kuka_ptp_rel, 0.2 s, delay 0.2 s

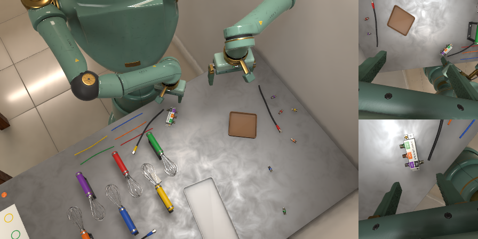R joints 83 -14 -112 92 -127 86 -71, 267 124 110, 0 -1 -100, -40 -92 1, 64. L joints 128 67 -110 123 144 -113 91, 367 303 372, 0 0 -100, 0 -100 0, 110. Torso joints 404. Base. Camera 896 43 1337, -40 7 -92, 19 98 0

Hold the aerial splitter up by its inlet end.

R: PTP_REL {A1 -1.44, A2 -1.20, A3 -0.62, A4 -1.96, A5 -0.51, A6 -0.63, A7 0.87}
